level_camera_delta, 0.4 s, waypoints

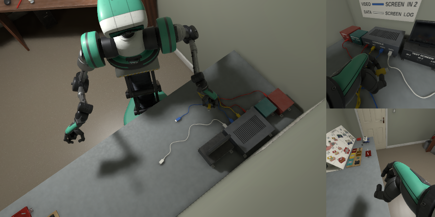R -549 1223 309, 11 76 -64, -99 1 -16, 14, tips 18 27 106, 17 68 108, 6 43 74, -10 40 66, -21 39 60. L 218 1381 570, -11 84 -53, -98 -2 18, 6, tips 18 -32 106, 19 -60 108, 6 -45 63, -10 -43 56, -22 -42 51. Base. Camera 1465, -5 92 38, 100 6 0

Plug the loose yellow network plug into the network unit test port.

R500501499500500500501t500500500i500500500m499500500r500501498l500500499 L597502545501469500494t500493496i501509495m500500500r500500500l501501500 B500500499
